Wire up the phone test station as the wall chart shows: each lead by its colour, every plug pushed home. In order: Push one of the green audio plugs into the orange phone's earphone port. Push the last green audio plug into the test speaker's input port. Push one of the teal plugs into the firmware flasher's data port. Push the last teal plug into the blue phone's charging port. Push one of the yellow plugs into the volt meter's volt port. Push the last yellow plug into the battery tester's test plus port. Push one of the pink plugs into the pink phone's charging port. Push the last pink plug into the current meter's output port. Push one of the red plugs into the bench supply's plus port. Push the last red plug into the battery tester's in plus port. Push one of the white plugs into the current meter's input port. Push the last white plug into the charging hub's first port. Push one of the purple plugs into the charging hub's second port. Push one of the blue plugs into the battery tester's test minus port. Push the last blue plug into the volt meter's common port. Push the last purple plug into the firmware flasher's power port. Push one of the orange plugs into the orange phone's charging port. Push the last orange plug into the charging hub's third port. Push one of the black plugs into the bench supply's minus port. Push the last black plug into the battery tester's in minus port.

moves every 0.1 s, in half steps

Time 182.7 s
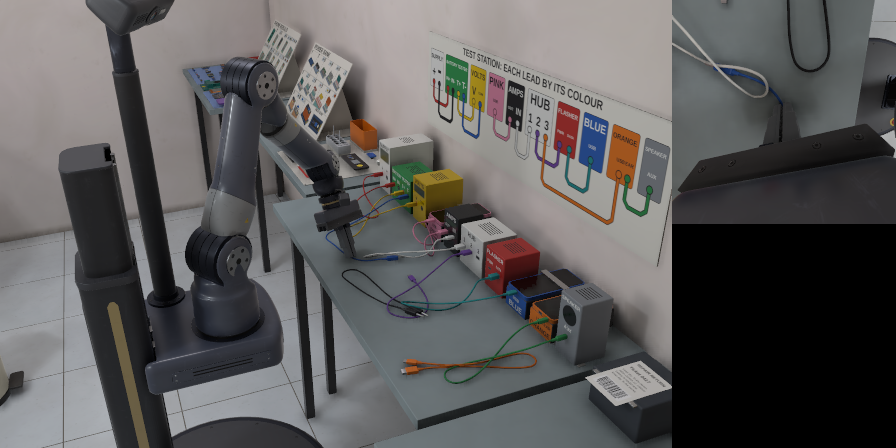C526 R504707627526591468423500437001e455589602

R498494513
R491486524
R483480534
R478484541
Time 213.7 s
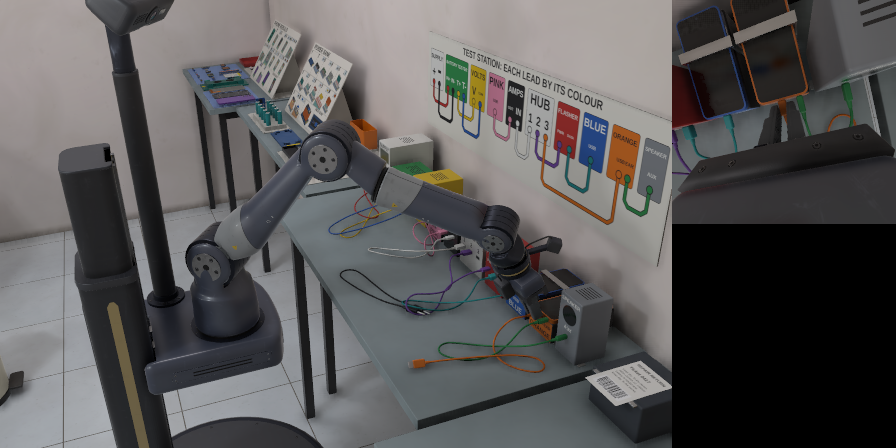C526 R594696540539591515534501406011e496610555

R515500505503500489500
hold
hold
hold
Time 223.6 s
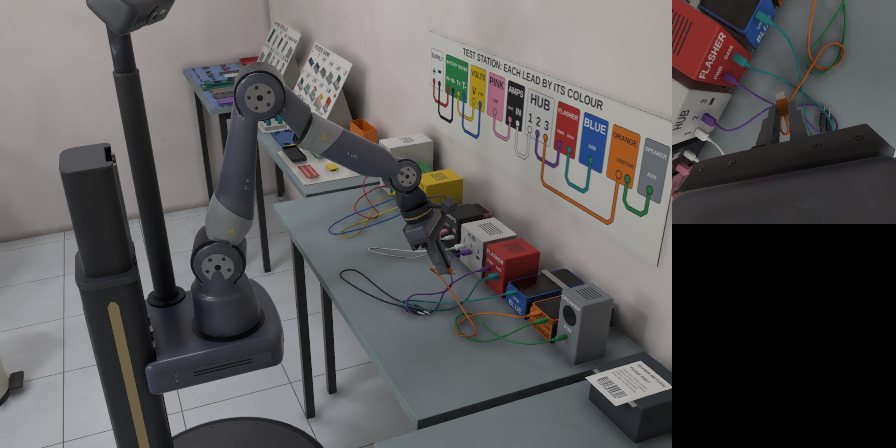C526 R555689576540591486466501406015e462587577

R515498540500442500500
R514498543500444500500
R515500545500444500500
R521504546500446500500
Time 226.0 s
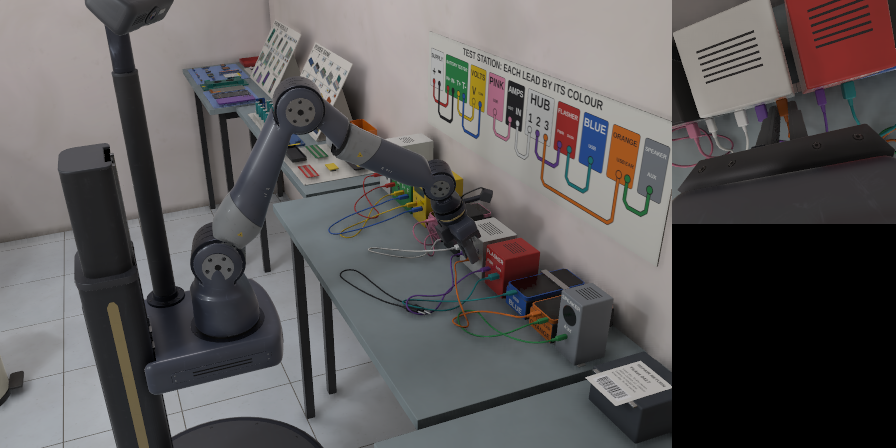C526 R573696598539591515534501406015e480596581

hold
R505500501
R497500499
R495498499
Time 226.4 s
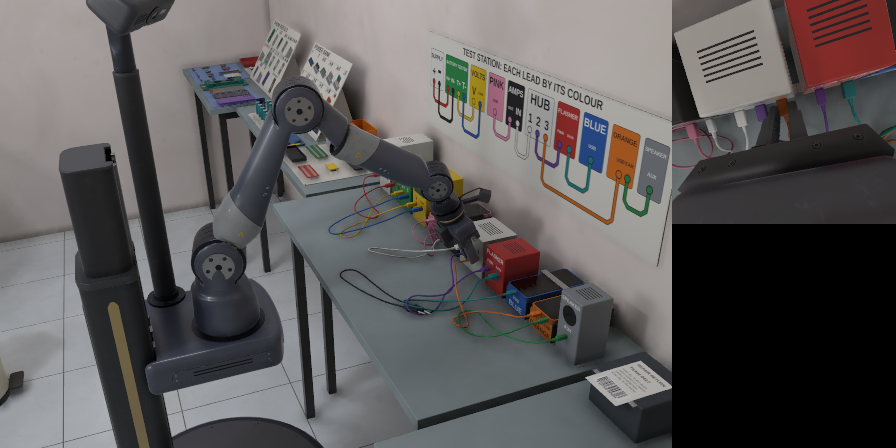C526 R573696598541590515534500406015e479595581

hold
hold
R495498499500498500510
R495498499500498500507
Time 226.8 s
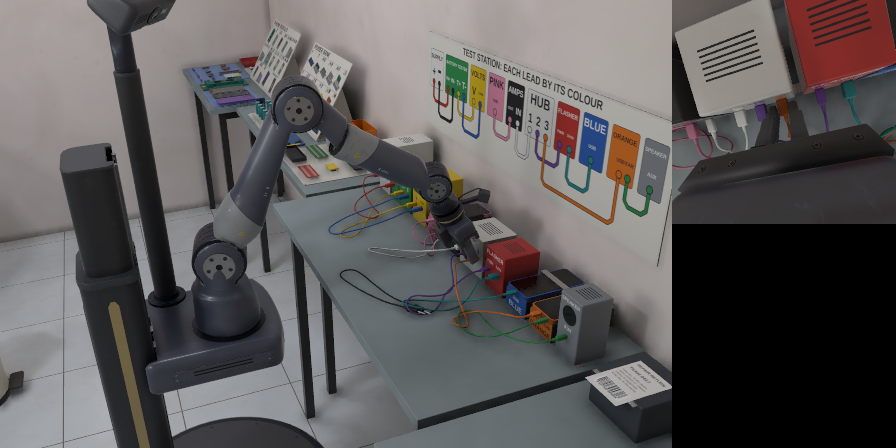C526 R573696598541590515534500406021e479595580

R497498499
hold
R499492498
R496476498
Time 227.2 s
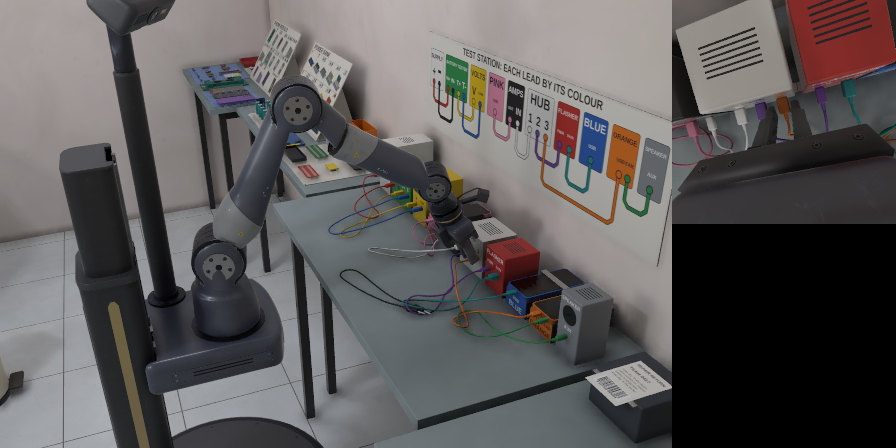C526 R573695598541590515534500406022e479595580

R483456494500504500500
R461440489500510500500
R442448486500522500500
R434472483500540500500
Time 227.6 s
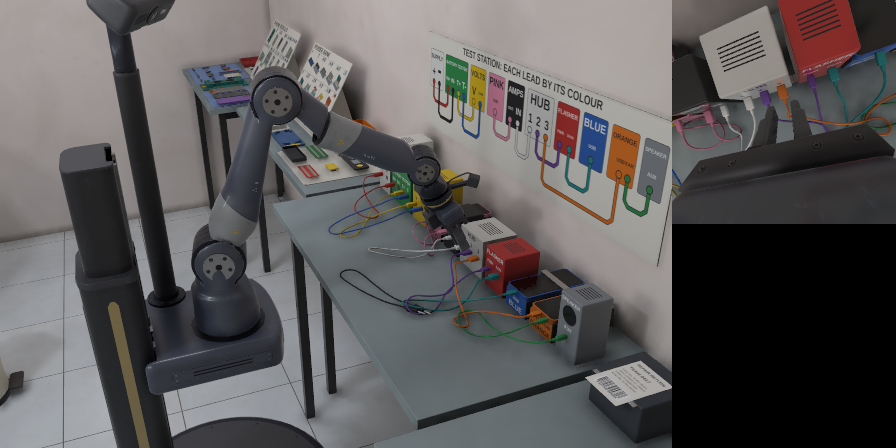C526 R565685596542590512526500403022e468589579

R432490485501552502500
R435498485501556502500
R438500486500560500500
R442500486500562500500
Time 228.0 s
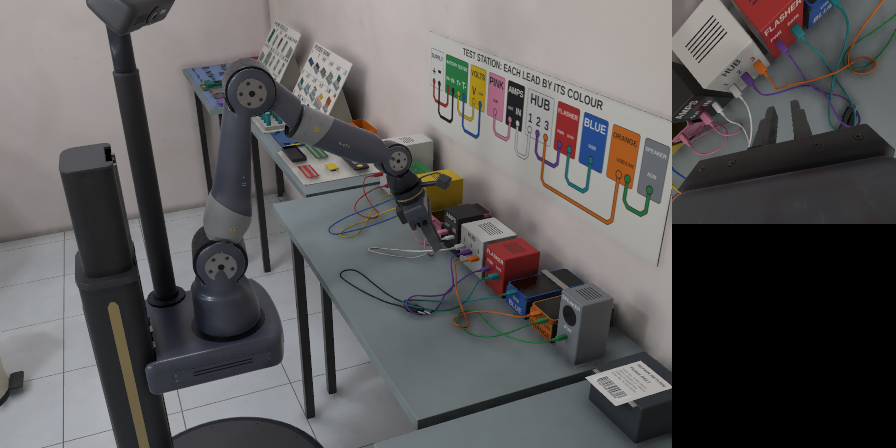C526 R551684593543590494485501401022e456585580

R442498486501562502500
R442500486501560502500
R440500485501562502500
R439500483501562502500
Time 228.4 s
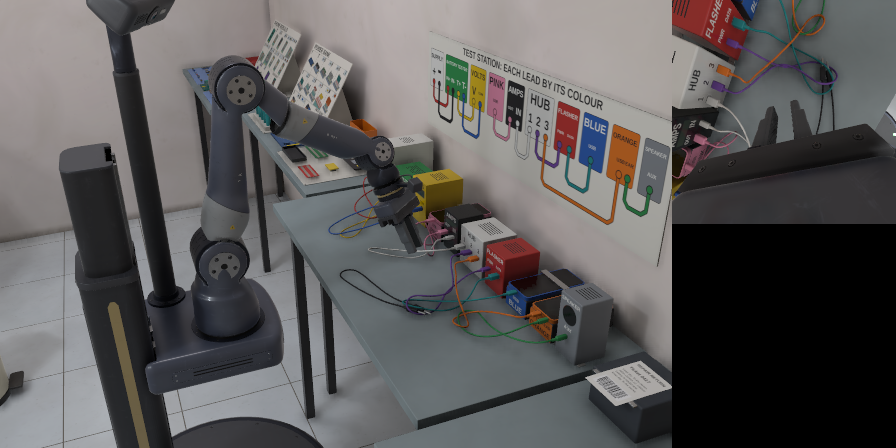C526 R538684590535591476443501418022e450584581

R437502484500558500503
R434510483500556500500
R440528485501546502500
R456552489501524502500
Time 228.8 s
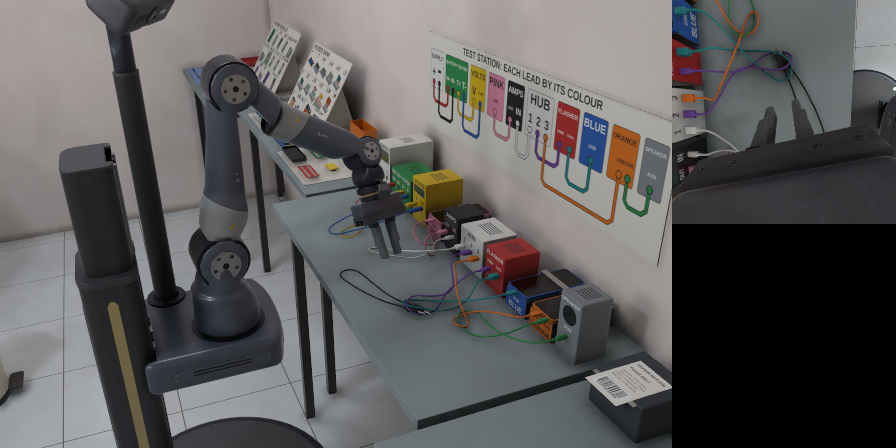C526 R525687586523591465415501447025e448583581

R473558493500510500500
R487546498
R497524499
hold
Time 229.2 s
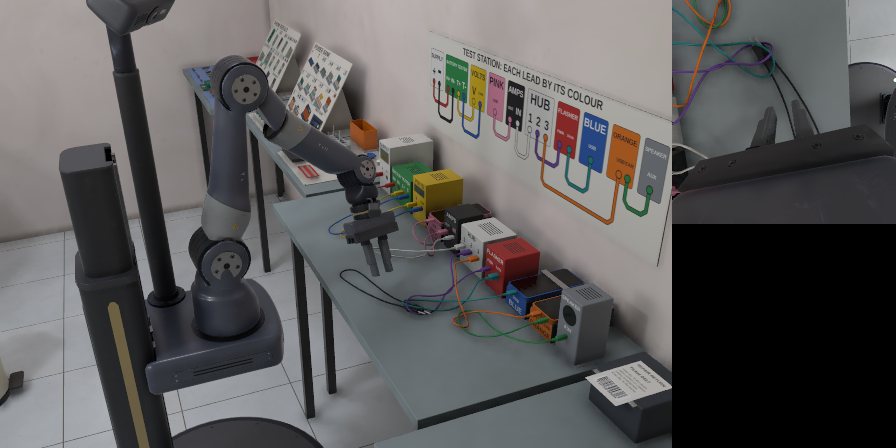C526 R521696586521591463413500451025e452584583

hold
hold
R500510500
R502522499
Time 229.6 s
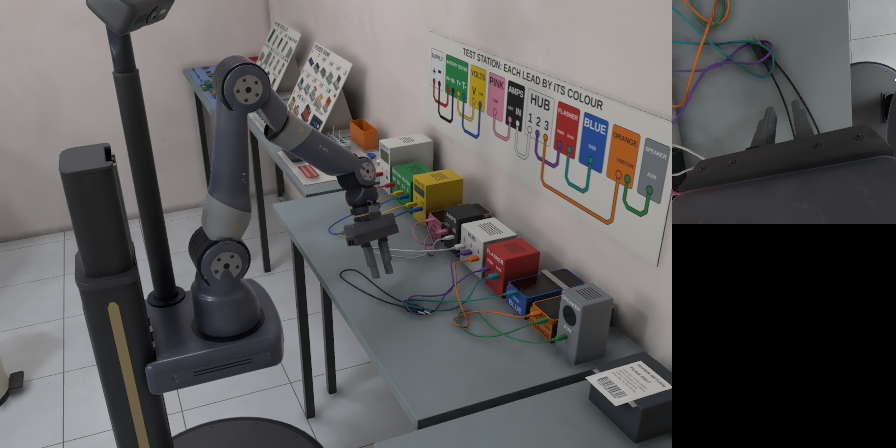C526 R521698586521591464413501451025e453585583

R502532499501500502500
R502538499
R500534500
R500528500
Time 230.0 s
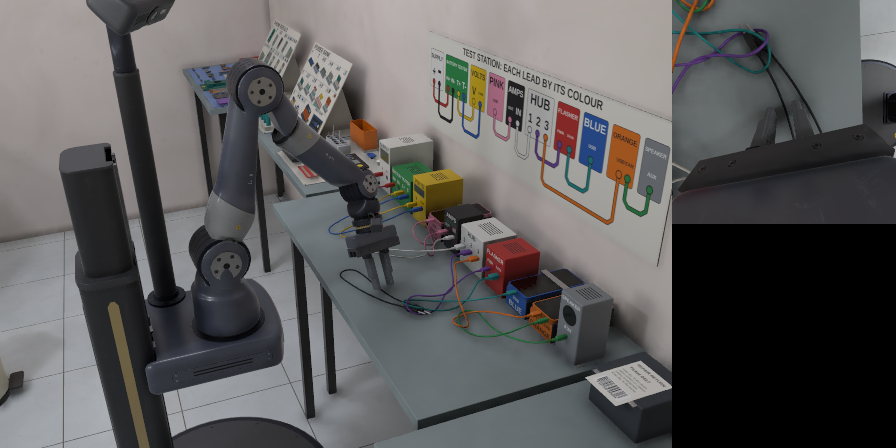C526 R522706586520591464413500451025e459587586

R500520500502500499500
R499512498
hold
hold
R499504498500500500475
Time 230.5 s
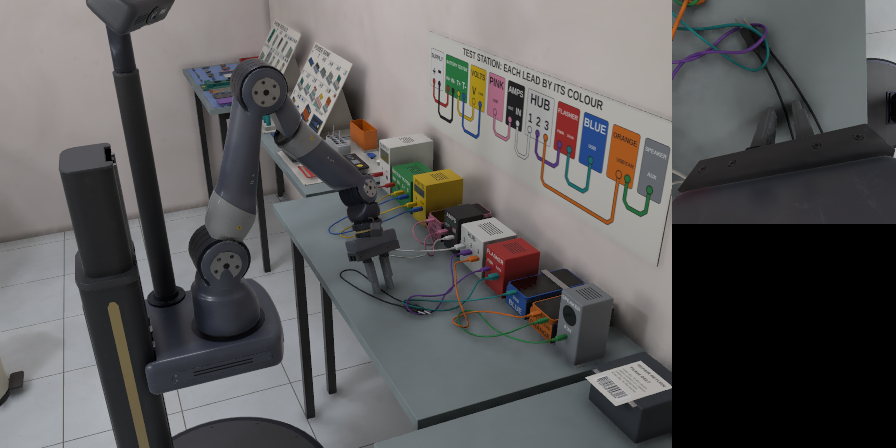C526 R522707586521591464413501451024e461587586

hold
R503504501
hold
hold
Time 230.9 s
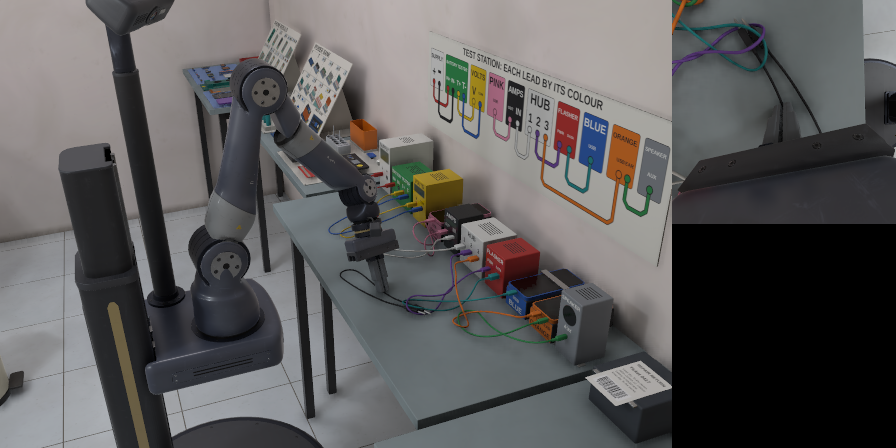C526 R521707586520591464413500451001e461587587

hold
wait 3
R503504501502500499521
hold
R502504499500500500500
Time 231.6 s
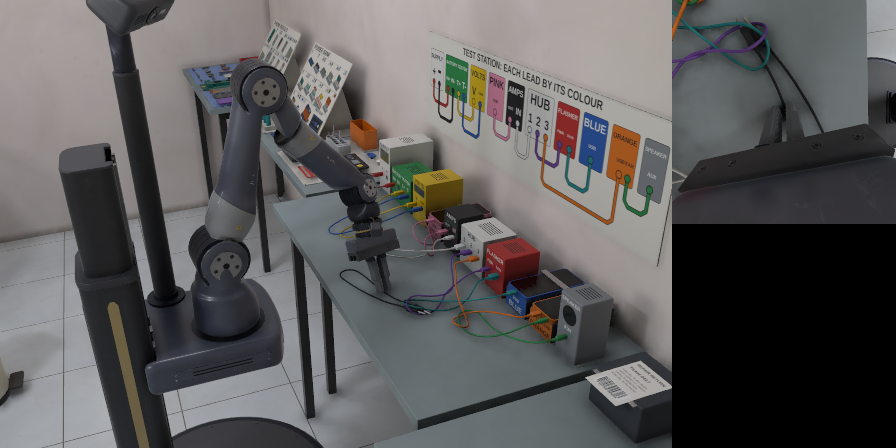C526 R522707586521591465413501451013e461587587

hold
hold
R494496494
R494486494
